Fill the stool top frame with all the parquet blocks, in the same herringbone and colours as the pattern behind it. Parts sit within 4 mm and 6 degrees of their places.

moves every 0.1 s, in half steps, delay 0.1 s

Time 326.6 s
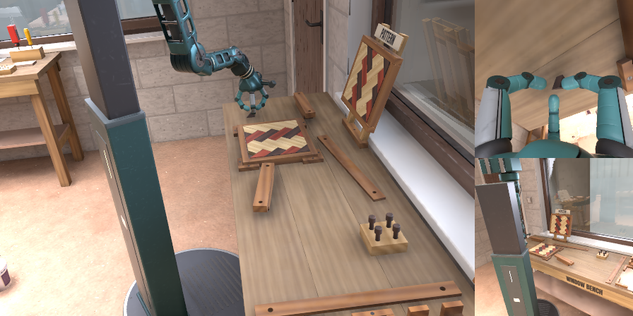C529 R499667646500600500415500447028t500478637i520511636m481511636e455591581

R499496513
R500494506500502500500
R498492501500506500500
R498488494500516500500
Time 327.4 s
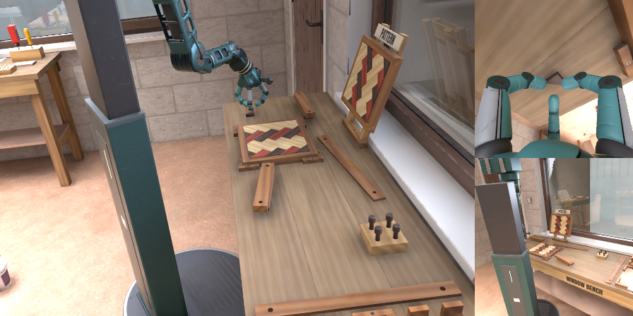C529 R499663646500600500408500461028t500478637i520511636m481511636e454591582

R499496496500512500500
hold
hold
hold
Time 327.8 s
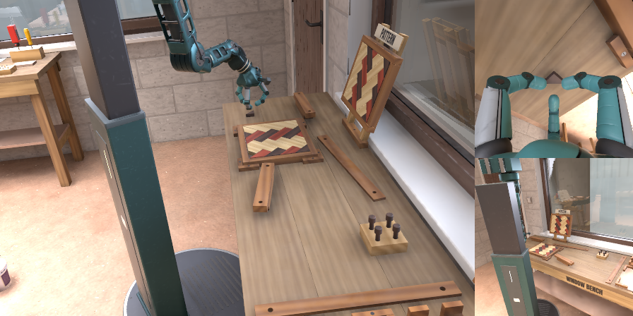C529 R498662645500600500404500471028t500478637i520511636m481511636e454591582

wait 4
R500508500
R500516500500498500500
R498526501
R498530501
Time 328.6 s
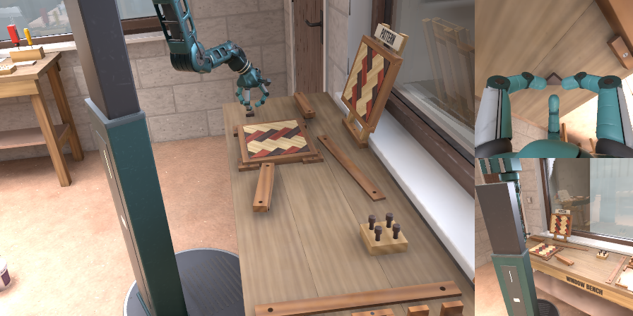C529 R498664645500600500405500470028t500478637i520511636m481511636e454591582

R498526501
R500520500
R500514500500498500500
R500508500t500503500i498499500m502499500
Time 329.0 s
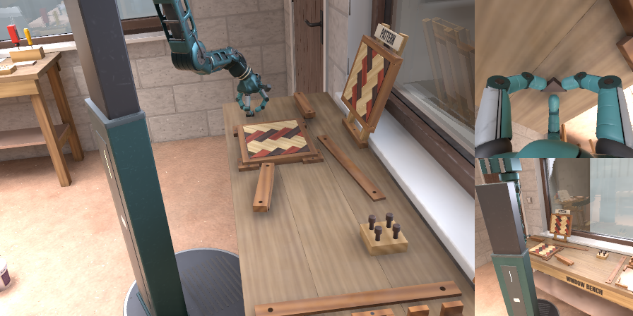C529 R498669646500600500405500470028t500478637i520511636m481511636e455590583

Rt500506500i496498500m504497500
hold
Rt500504500i496498500m504497500
R500500500t500504500i496498500m504497500
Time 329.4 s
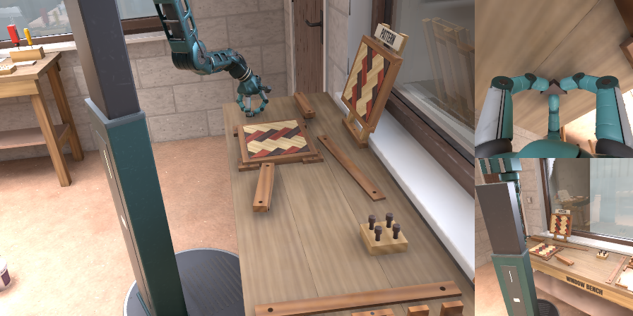C529 R498670646500600500405500469020t500483637i517510636m484509637e455590584

Rt500501500i496498500m502499500
Rt500500499i499500500
Rt500501498i498499498m503498498
R500498500
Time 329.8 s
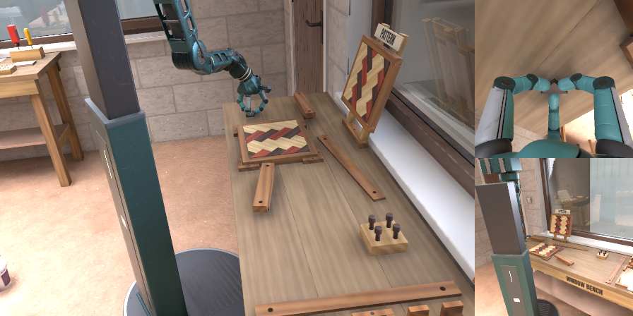C529 R498670646500600500405500469016t500484637i514508637m485508637e455590584

R499486498500504500500
R500472494500510500500
R500460485500526500500
R499452475500544500500
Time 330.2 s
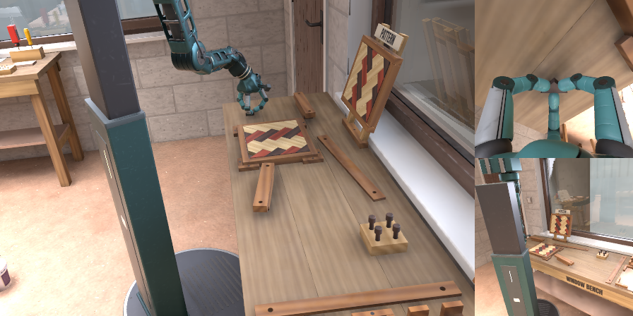C529 R498667645500600500404500472016t500484636i514508636m486508637e454590583

R499452465500562500500
R498460457498574501500
R500466454498580501500
R502472456498582501500
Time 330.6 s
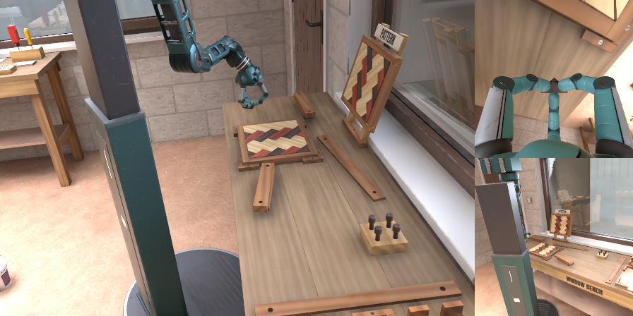C529 R498658638500600501401500513016t500484636i514508636m486508637e453591581

R500476454498582501500
R500480454500580500500
R502484456504580499500
R507488459510580497500
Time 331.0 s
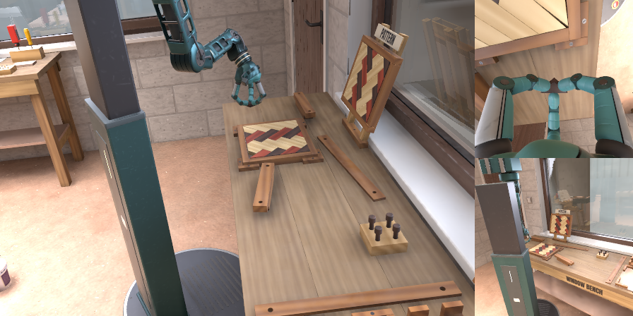C529 R498653629501600501424500566016t500484636i514508636m486508637e454591581

R513492465519576493500
R519494472528572488500
R524496473534572488500
R521496471535572490500
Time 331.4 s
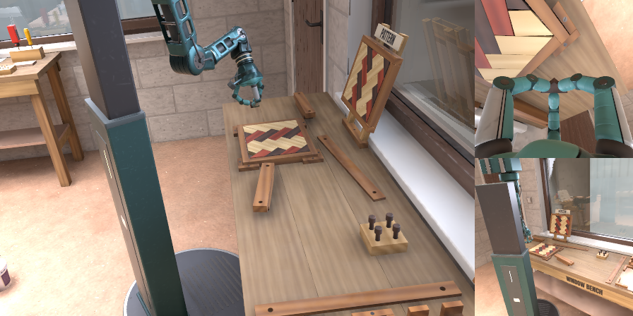C529 R501651622509599512470491595016t500484636i514508636m486508637e454592576

R519496470533572493500
R516496467530572496500
R513496465529574500500
R509496464528576503500
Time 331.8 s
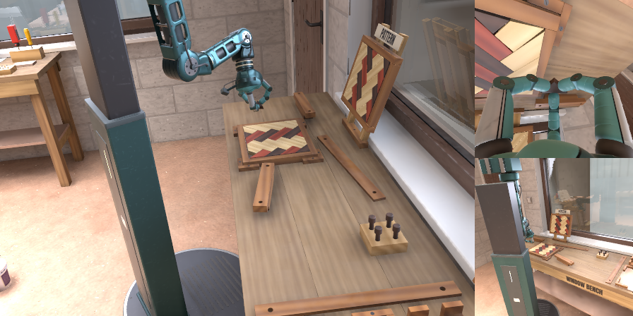C529 R505650616525593527520468593016t500484636i514508636m486508637e450593568

R506496463526576505500
R505498459523576508500
R504498455522576512500
R502498456520578513500
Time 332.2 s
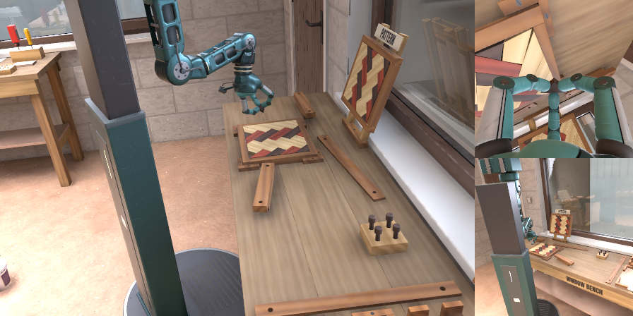C529 R507649608537589527565454561016t500484636i514508636m486508637e445593563

R500498454519578515500
R499500452517578518500
R496500449514576519500
R494500448512576520500
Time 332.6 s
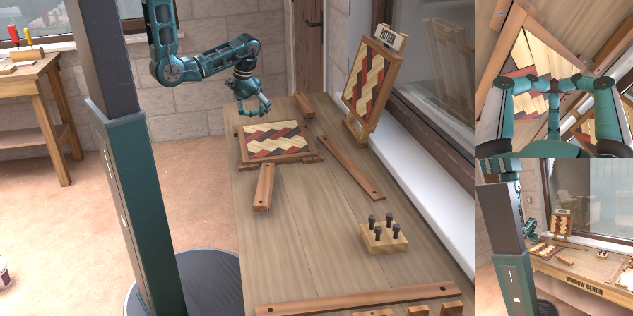C529 R507649598539590518590458509016t500484636i514508636m486508637e440593561

R491500446512576522500
R489500445513576523500
R486500444511576524500
R484500444509576525500
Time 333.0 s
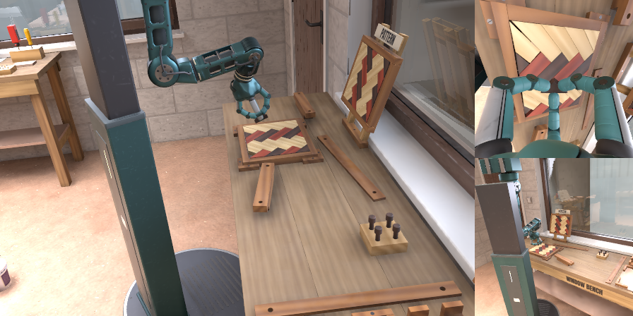C529 R505649586532595507586474456016t500484636i514508636m486508637e437593562

R481502445508576527500
R478502444508576527500
R476504444505576526500
R476508444505576524500
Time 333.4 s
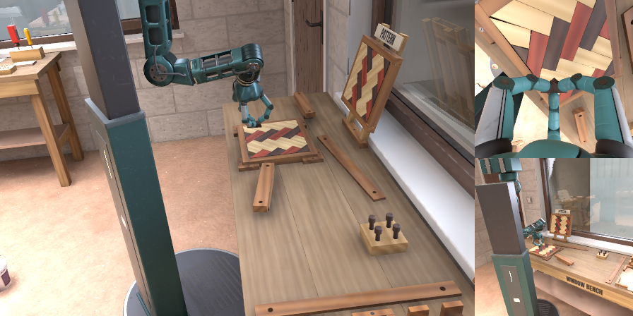C529 R501649574515599500553492415016t500484636i514508636m486508637e436592565

R481512447505576519500
R487514454503574512500
R494508471499548504500
R499502490498518501500
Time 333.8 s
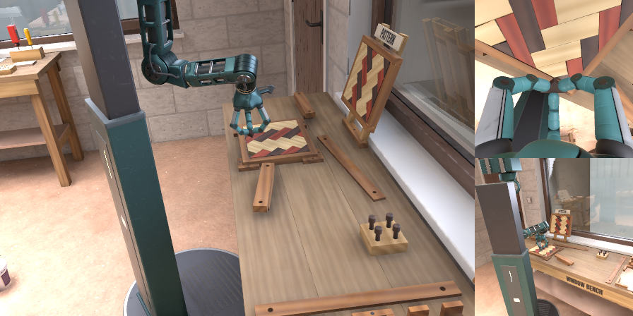C529 R496651564500600500501500400016t500484636i514508636m486508637e434592568

hold
hold
R500510485500524500500
R498518471500548500500
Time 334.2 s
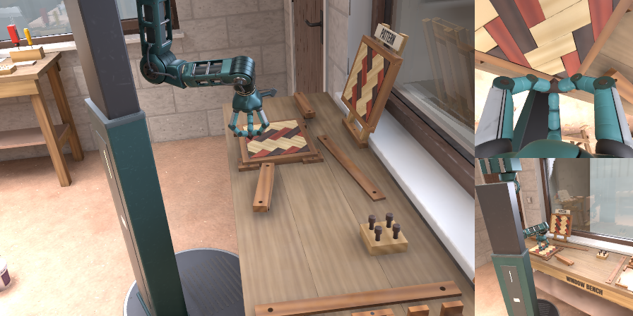C529 R496651562500600500493500400016t500484636i514508636m486508637e434592569

R498524469500552500500
R498524478499540498500
R499522488500524500500
R500516494500512500500
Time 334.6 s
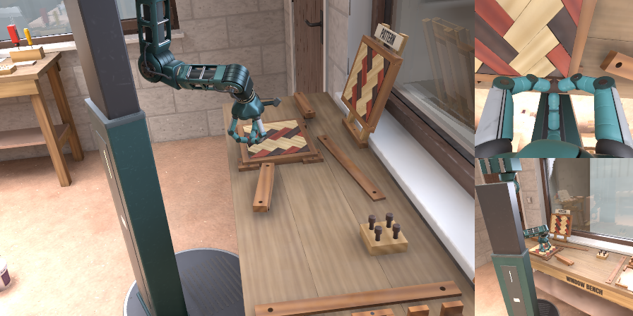C529 R496656557500600500462500408016t500484636i514508636m486508637e431591571

hold
R500504500
hold
R500500500
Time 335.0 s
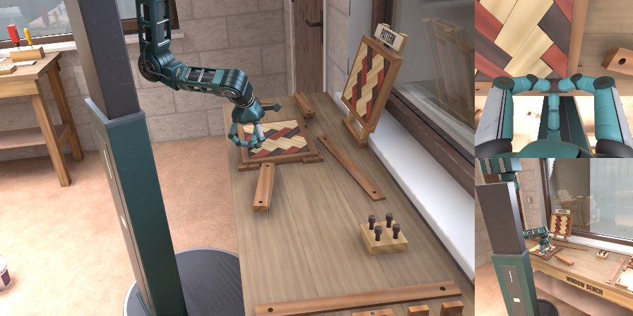C529 R496658556500600500457500410016t500484636i514508636m486508637e431591572

hold
hold
hold
R500504500499500504500
R502510501498502509500
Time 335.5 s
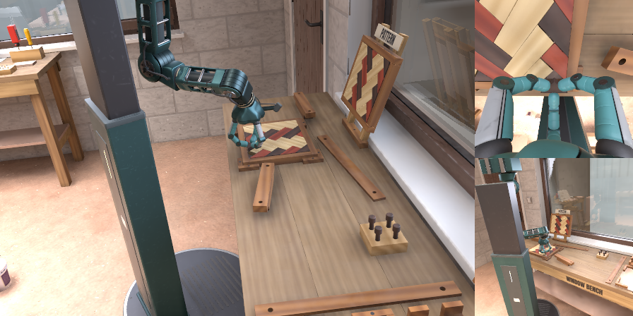C529 R496658556500600500457500410016t500484636i514508636m486508637e431591572

R502514501496502509500
R500516500496502507500
R500514500499502504500
R500512500
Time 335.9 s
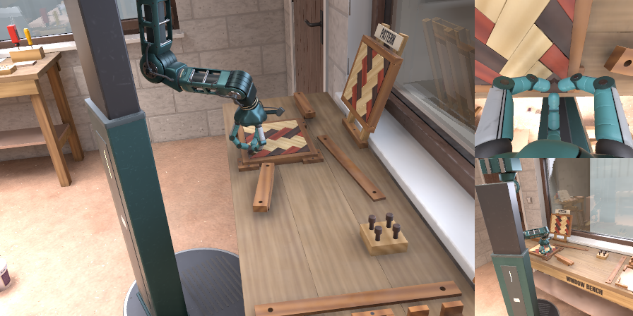C529 R496661556494600498456495410016t500484636i514508636m486508637e433592570

R500510500
R500508500
R502506501
hold
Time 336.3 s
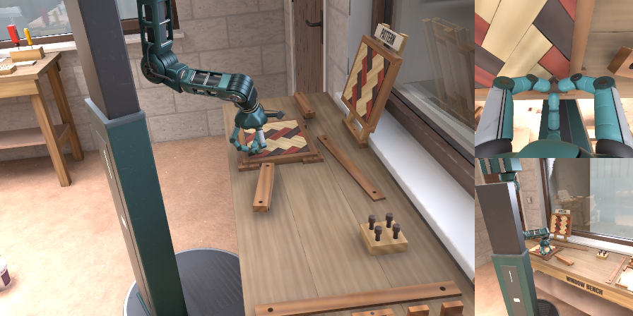C529 R496663556493600498455496411016t500484636i514508636m486508637e434592570

R502500501
R502500501
R502502501501500498500
R501504502503500495500
